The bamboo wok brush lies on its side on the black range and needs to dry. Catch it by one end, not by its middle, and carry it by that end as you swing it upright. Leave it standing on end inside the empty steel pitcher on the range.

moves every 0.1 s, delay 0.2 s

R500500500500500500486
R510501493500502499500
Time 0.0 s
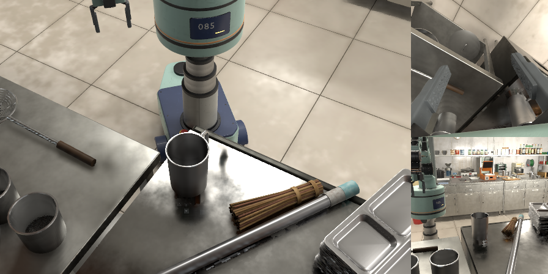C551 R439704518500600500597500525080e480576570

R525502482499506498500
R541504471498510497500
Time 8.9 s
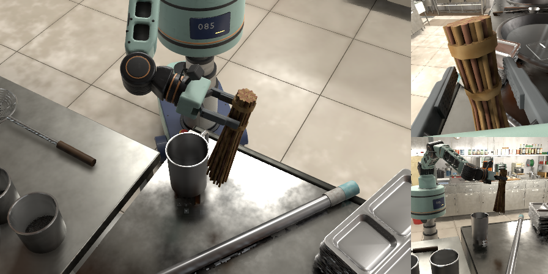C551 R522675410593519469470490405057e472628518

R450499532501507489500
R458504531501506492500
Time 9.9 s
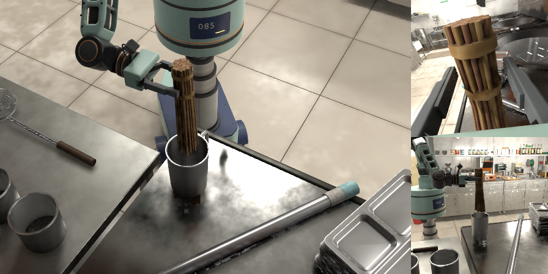C551 R496675428590500456456500410057e454620531

hold
hold
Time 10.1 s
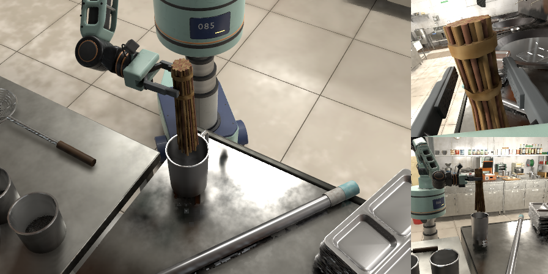C551 R496675428590500456456500410057e454620531

R502498501
hold
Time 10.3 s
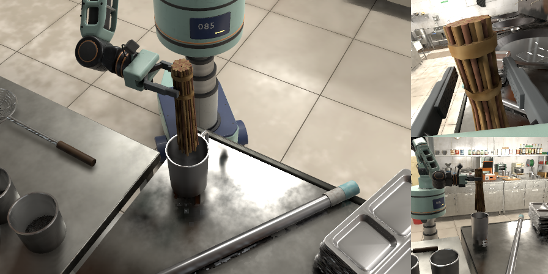C551 R496675428590500456456500410057e454620531

hold
hold
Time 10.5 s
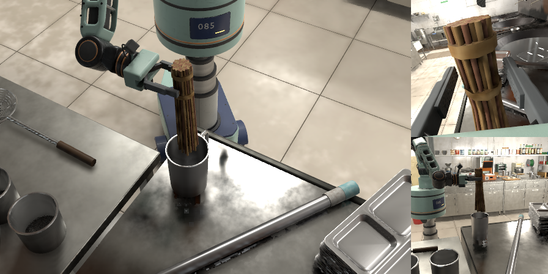C551 R496674428590500456456500410057e454620531

hold
R499511500501500501500
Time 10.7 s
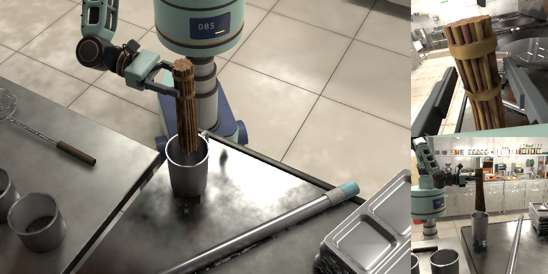C551 R496674428590500456456500410057e454620531

R499524500
R499540500501500501500
